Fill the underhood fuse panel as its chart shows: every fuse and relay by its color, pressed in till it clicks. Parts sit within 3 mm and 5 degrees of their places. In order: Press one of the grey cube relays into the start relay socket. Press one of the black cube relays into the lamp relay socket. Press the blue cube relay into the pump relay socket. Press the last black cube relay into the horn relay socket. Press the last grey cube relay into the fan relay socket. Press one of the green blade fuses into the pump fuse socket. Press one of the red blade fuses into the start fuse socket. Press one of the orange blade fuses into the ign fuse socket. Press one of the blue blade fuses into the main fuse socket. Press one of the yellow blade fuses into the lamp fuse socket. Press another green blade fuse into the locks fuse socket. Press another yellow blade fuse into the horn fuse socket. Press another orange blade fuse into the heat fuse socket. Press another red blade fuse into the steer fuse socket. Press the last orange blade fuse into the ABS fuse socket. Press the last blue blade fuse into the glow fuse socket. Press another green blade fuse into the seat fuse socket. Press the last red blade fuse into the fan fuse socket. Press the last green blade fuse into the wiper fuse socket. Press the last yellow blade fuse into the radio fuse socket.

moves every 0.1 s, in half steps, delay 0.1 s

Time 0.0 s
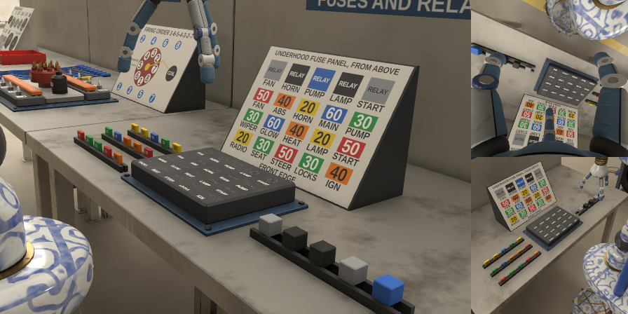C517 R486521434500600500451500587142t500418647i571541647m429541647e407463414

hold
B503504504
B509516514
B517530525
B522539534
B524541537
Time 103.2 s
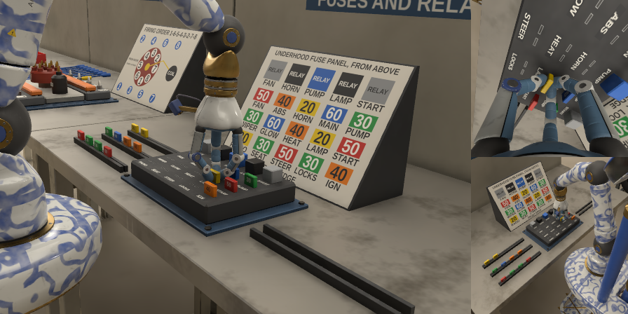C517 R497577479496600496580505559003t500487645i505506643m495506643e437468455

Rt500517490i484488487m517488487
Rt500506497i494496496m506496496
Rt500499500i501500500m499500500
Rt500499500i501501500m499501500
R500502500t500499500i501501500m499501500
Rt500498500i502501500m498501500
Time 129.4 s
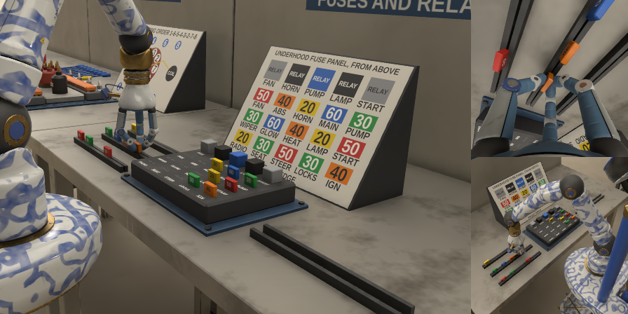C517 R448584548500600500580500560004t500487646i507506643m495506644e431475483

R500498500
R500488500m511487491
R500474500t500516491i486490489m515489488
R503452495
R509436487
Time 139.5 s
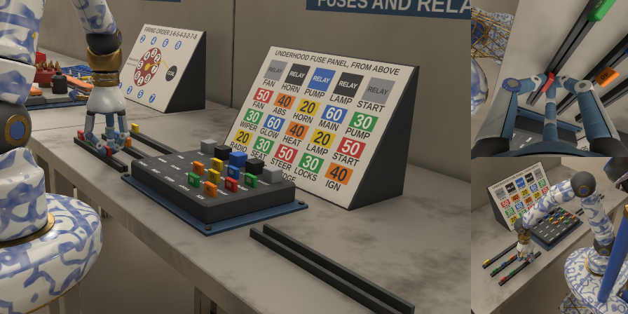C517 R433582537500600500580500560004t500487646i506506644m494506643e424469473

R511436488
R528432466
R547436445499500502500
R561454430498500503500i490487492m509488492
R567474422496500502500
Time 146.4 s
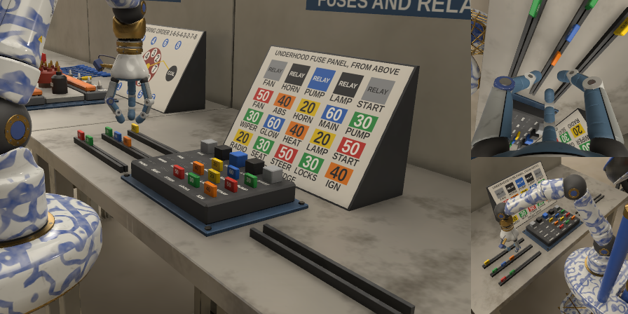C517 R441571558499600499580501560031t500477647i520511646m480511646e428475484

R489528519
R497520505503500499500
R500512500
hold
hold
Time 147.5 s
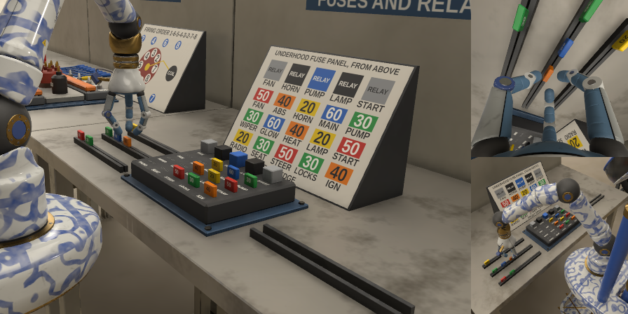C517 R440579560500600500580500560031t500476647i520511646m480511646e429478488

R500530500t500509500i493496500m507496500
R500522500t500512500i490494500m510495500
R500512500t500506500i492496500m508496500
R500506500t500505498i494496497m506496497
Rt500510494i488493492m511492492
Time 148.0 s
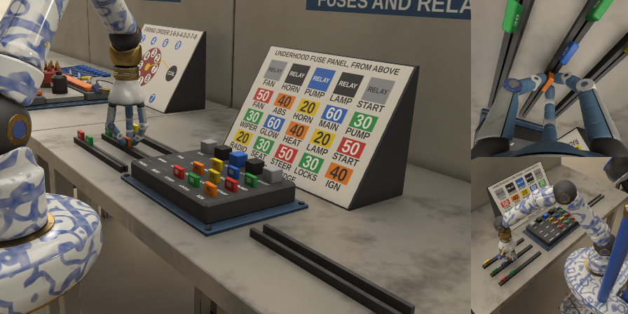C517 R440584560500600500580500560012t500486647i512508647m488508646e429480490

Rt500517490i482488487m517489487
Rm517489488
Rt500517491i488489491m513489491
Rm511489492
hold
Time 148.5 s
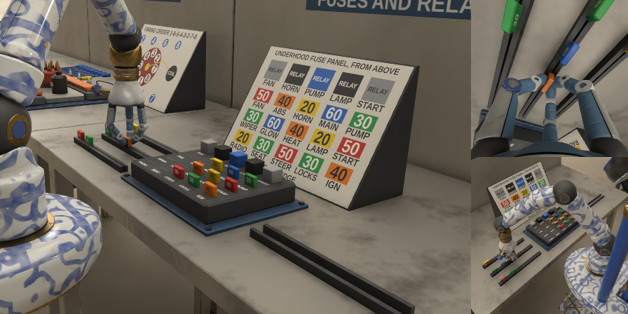C517 R440584560500600500580500560004t500487646i506507643m494506643e429480490

R500496500i489489492
R500488500
R501474498
R505454496i490488492m510488492
R511436488
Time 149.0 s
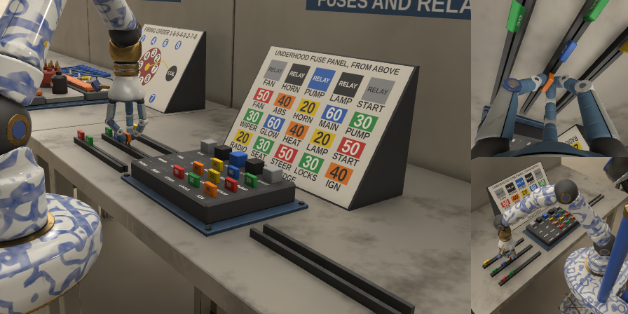C517 R440579560500600501580500560004t500487646i506506643m494506643e429478488

R529430467
R548432446497500501500
R563450431
R573472424496500502500i491487491m509487492
R578490420
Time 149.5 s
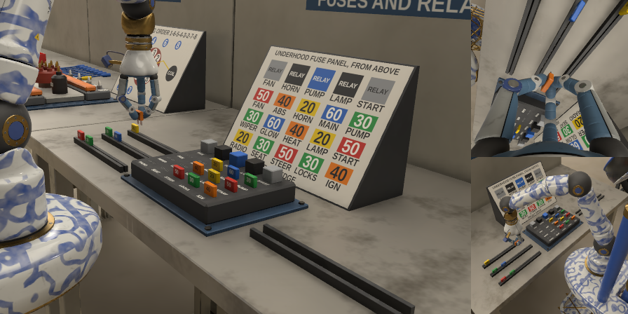C517 R453564545499600500580501560004t500487646i506506643m494506643e429471474

R577496417
R577498417496500502500
R577500417
R576502419
R576500419497502501500t500517490i492487492m508487492
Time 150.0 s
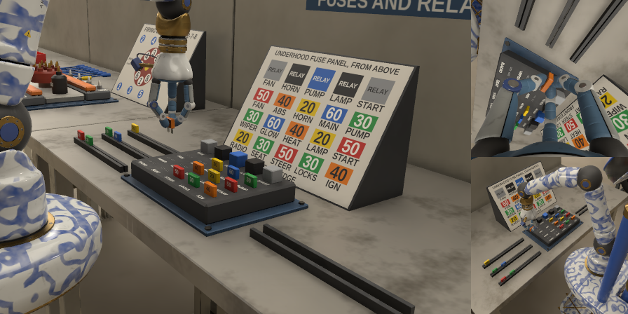C517 R474564523498600498580503560004t500487646i506506643m494506643e431468465

R571504423
R566512431497500501500
R549520449497500501500
R531526468497500501500
R514524486t500518490i493487493m507487493
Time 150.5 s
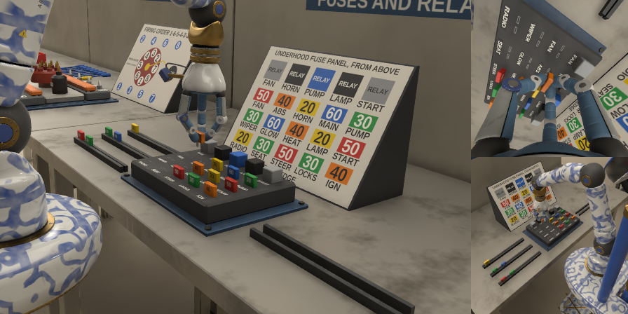C517 R489568508496600497580505559004t500486646i506506643m494506643e436469462

R503516495
R500508500500500500500
hold
R500500500
hold
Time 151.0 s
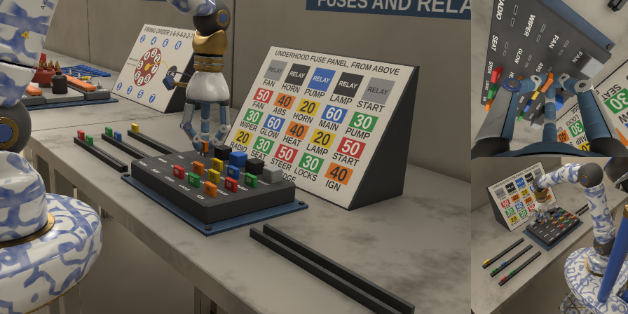C517 R490570507496600497580505559004t500486646i506505643m493505643e437469463

Ri494486493m506486493
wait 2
R500508500
R500516500
R500516500t500519489i495486493m505486494
R500514500
R500512500
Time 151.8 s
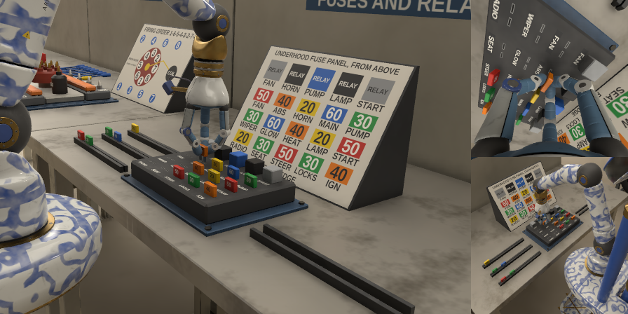C517 R490573507496600497580505559004t500486646i507505643m493505643e438470464

R500512500
Rt500517491i486491490m513491490
hold
R500504500
R500504500
Rt500519489i484488487m516488487
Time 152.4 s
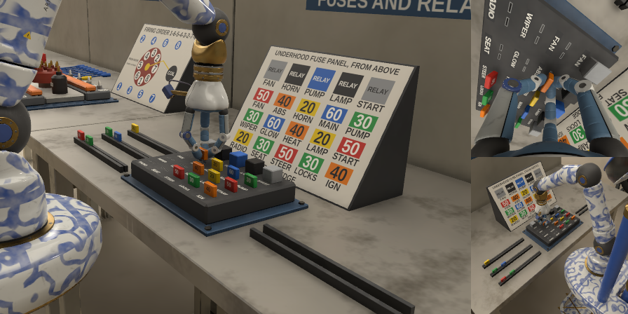C517 R490575507496600497580505559004t500487646i506506643m494506643e439470464

R500510500t500523486i480485482m520486483
R500518500i479485482m521485482
R500522500t500523486i479485482
R500524500
hold
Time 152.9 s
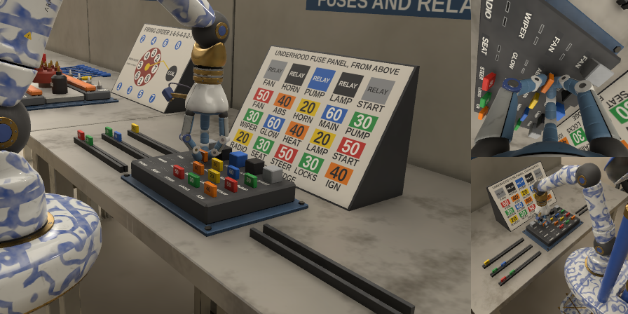C517 R490577507496600497580505559003t500488645i505506643m495506643e440470465

R502512501
R502506501
R502500501
R502498501
hold
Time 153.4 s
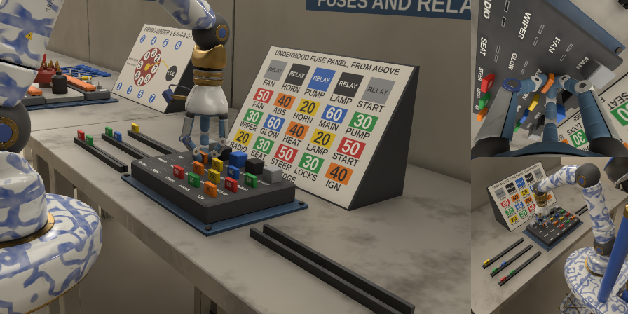C517 R490577507496600496580505559003t500488645i505506643m495506643e440470465

hold
Rt500512494i489492492m511492492
R502500501t500501500i499500500m501500500
Rt500499500i501500500m499500500
R500502500t500499500i501501500m499501500
Rt500499499i501501499m499501499
Rt500498500i502501500m498501500
R500498500t500492500i508503501m492503501
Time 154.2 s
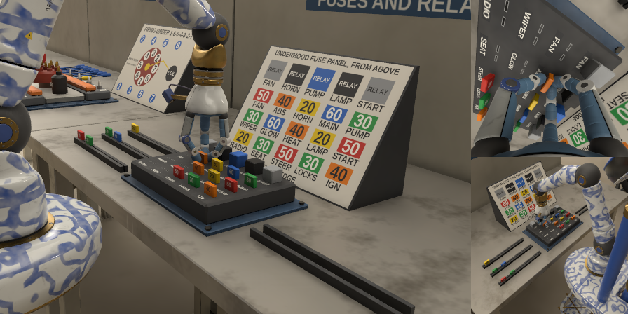C517 R490577507496600497580505559009t500484645i508508643m492508643e440470465

R500490500t500490501i510503503m490503503
R500474500t500493501i510503503m490503503
R498460503t500498500
R477456523i504501501m496501501
R457460546t500501500
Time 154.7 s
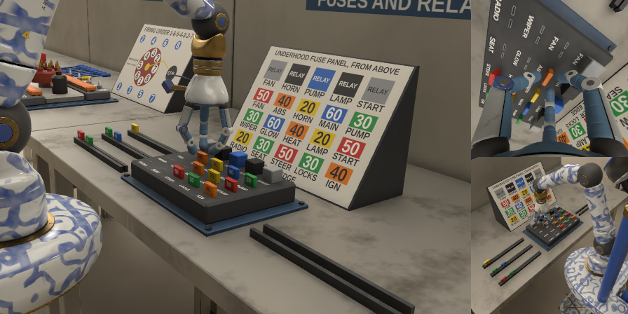C517 R488570509496600497580505559029t500476646i519511646m481511646e436469463

R443476563500500500500
R439492570501500498500
R434500574
R434500574
R434500574503500499500
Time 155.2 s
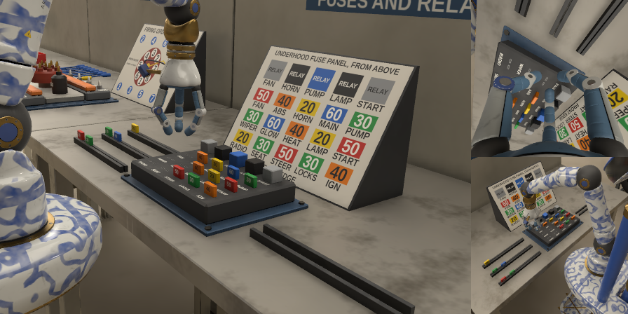C517 R471566527497600497581504559030t500477646i520512646m480512646e432469468

R434500574
R432500573
R434500574
R435500575503498499500
R435500572
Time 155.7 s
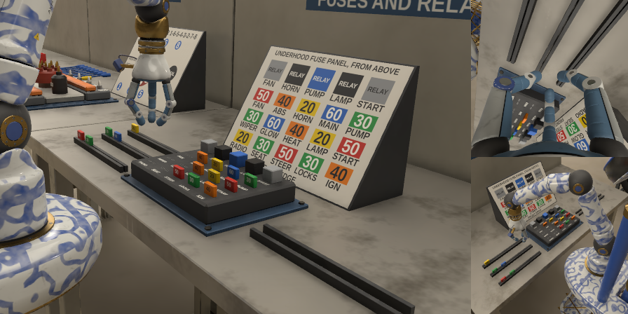C517 R452566549498600498580503560030t500477646i520512646m480512646e430472477

R434500574503500499500
R434502574
R435508572501500498500
R438514567504498498500
R453526553
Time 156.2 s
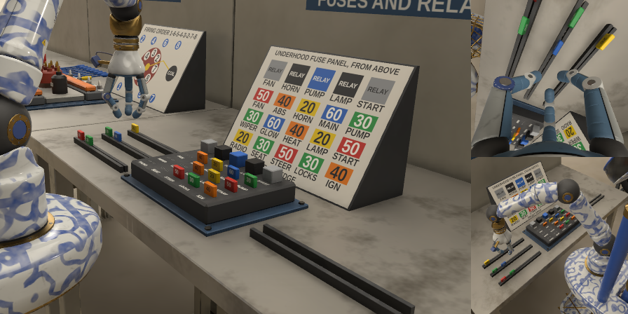C517 R436568566499600498580502560030t500477646i520512646m480512646e427479491

R471532533503500499500
R486528517
R494520506503500499500
R498512499
hold
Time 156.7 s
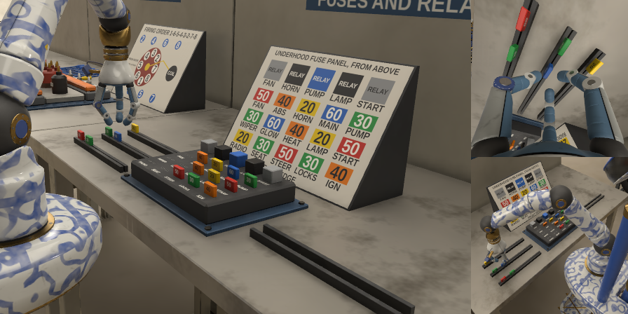C517 R431575571500600500580500560030t500477646i520512646m480512646e426482495

hold
hold
hold
R501512498
R501522498
R502530501
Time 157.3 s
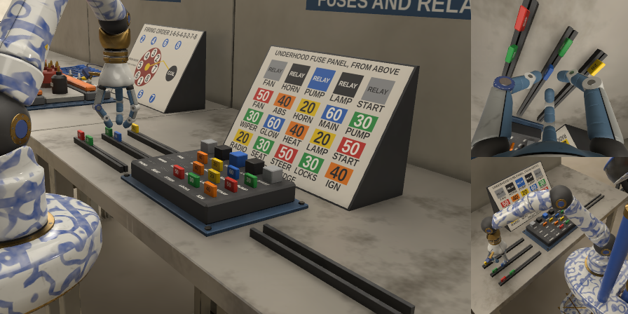C517 R431577571500600500580500560030t500477646i520512646m480512646e426483496

R502534501t500502500i498499500m502499500
R500530500t500508500i493496500m507496500
R500522500t500512500i490494500m510494500
R501512498t500507500i495497500m505497500
R501506498t500505498i493496497m507496497
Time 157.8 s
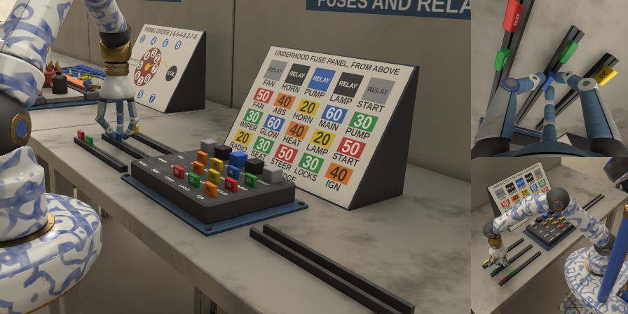C517 R432584571500600500580500560014t500485647i513508647m487508647e426485498

Rt500510494i487492492m513492492
R500502500t500516491i480488487m519488487
Rt500516491i484489489m515489489
Rt500517491i488489491m512489491
Ri489489492m511489492
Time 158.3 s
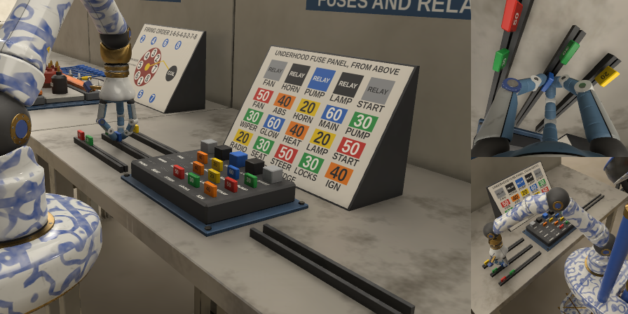C517 R432584571500600500580500560004t500487646i506506644m494506643e426485498

Ri490488492
R500498500
R500488500m510488492
R501474498
R503452495i491487492m509487492
R509436487
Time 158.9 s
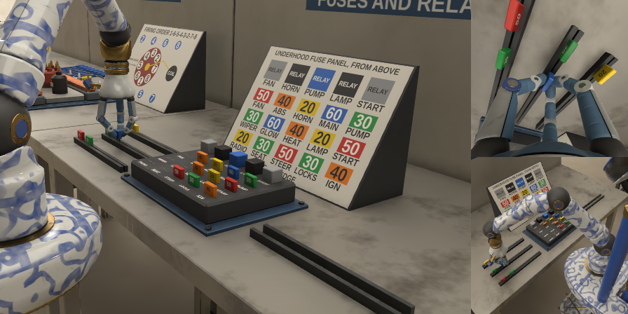C517 R432580571500600500580500560004t500487646i506506644m494506644e426483496

R524432463
R544436438497500501500
R555454419i492486492m508487492
R562474411
R564490408498500503500
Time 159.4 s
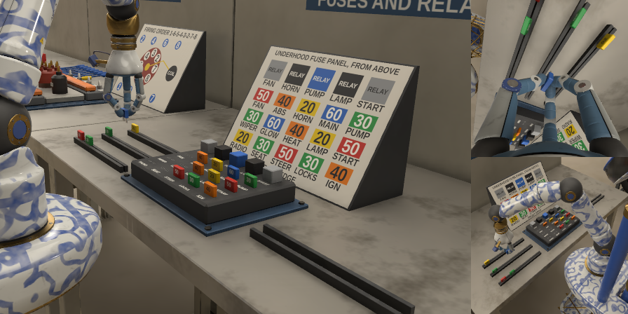C517 R443565554500600500580500560004t500486646i506505644m494505644e427473480

R566496405t500516491i486490489m514490489
R566500405496500502500
R563500405
R565500406
R565500406496502502500
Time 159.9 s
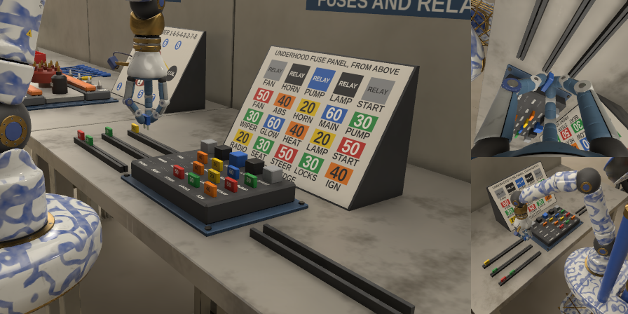C517 R459564532498600499580502560004t500487646i506506644m494506643e427467465

R565500406
R564500408
R560504410497500501500
R553510420
R542518441496500502500
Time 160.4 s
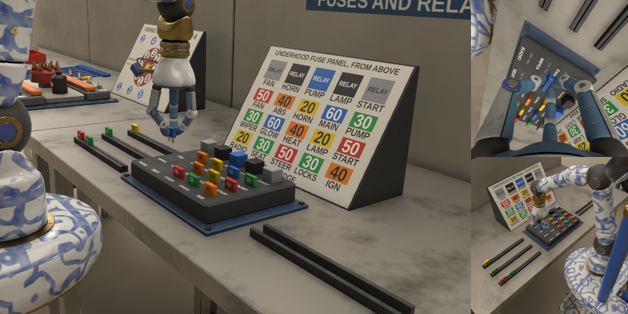C517 R477565506497600498580504559004t500487646i506506644m494506643e427465457

R527524463
R514522483
R504514493
R499508497
R500504500
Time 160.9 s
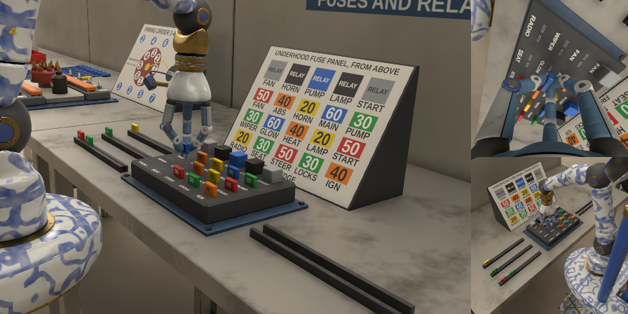C517 R481570500496600497580505559004t500487646i506506644m494506643e430466457

hold
hold
hold
R500506500
R500514500
R501516498
